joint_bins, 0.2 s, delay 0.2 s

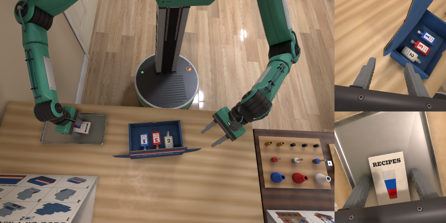R joints 26 63 -39 81 79 -73 -70, 542 -525 878, 5 21 -98, 96 -26 -1, 71. L joints 54 22 -51 88 64 -70 -14, 695 13 1077, 30 -57 -76, -88 -47 1, 50. Torso joints 781. Base. Camera 821 -217 1791, -32 11 -94, 13 99 7

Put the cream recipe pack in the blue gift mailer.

128 128 128 128 128 128 128 107 128 128 128 128 128 128 128 117 128 128 128 128
